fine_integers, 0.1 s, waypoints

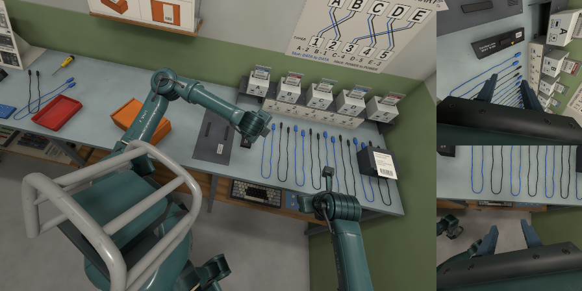R 507 -169 158, 34 20 -92, 83 -52 20, 48. L 553 131 161, 61 20 -77, 74 21 64, 48. Base. Camera 120 -128 779, 34 39 -86, 83 -56 8
50743,-16861,15819,26585,15446,6370,4757,55312,13096,16079,15824,21116,7821,4798,0,0,0

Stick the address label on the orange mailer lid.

50789,-16859,15863,26591,15449,6370,4757,55235,13011,16084,15934,21140,7691,4798,3004,-3299,-608
